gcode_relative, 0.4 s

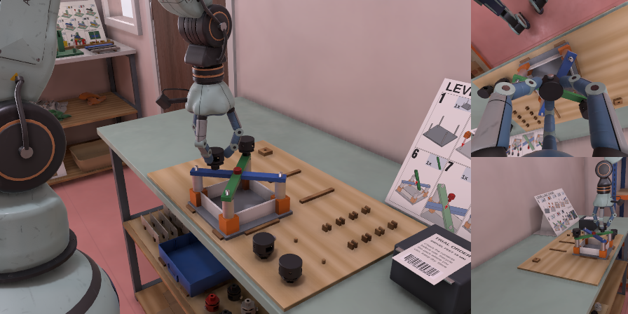R 338 -19 159, 0 -1 -100, 94 33 0, 34, tips 0 -22 146, 23 13 146, -23 13 147. Base. Camera -223 -582 517, 67 60 -42, 66 -75 -3

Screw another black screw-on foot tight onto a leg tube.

G91 G1 X-0.3 Y49.4 Z-4.2 A-0.1 B0.2 C0.8 S19.5
M100 (middle) -1.0 0.5 0.1
